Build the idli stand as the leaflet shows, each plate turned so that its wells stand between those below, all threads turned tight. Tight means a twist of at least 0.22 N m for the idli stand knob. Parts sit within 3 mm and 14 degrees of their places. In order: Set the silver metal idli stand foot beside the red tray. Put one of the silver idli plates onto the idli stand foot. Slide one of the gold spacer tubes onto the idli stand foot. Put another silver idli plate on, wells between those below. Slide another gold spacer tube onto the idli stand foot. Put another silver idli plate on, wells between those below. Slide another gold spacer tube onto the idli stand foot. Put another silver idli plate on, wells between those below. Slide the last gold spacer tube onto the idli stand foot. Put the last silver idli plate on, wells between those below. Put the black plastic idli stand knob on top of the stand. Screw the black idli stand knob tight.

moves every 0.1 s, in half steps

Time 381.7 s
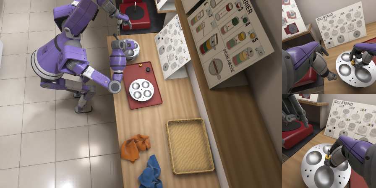C564 R498864528489590542596499527012t515527625i516563626m506544569r490541560e475858434 L490843553508596474404500473052t515499624i515408625m506456574r490460566e427815624

Rt500498499i499505499m500500502r500499504
Rt500500499m500500502r500499504
Rm500500502
R500498497t500498500i500502500m500500502
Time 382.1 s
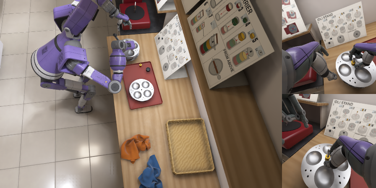C564 R498864528489590542596499527016t515525624i515568625m507544571r490540565e475858434 L490843553508596474404500473052t515499624i515408625m506456574r490460566e427815624

R504486483t500492500i500508500m500500502r500500501
R510472467t500487500i500513500m500500502 L501502498
R515466448t500484500i500516500 L505504488
R518470432499502502500t500483500i500517500 L509508474499502502500
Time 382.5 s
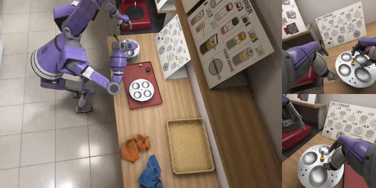C564 R500859521489590542596499527034t515513624i515581626m507544574r490540566e474855429 L491844553508596474404500473052t515499624i515408625m506456574r490460566e428815624

R522486412497504500500 L521518447499506502500
R524506400496506499500e447478411 L530526424500506500500
R527516397496506499500 L536530410501506498500
R527516394496506499500 L536530410500508500500e570502436
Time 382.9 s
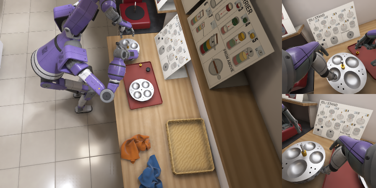C564 R505859500491591540597499523051t515502624i515592626m507544574r490540566e463850411 L497849538506596474403500477052t515499624i515408625m506456574r490460566e441816614

R527516394493508499500 L536530410500508500500
R525516396493508499500 L536528410498508499500
R527516394496508499500 L535530409498508499500
R528516393496508499500 L535530409498506499500e549508424
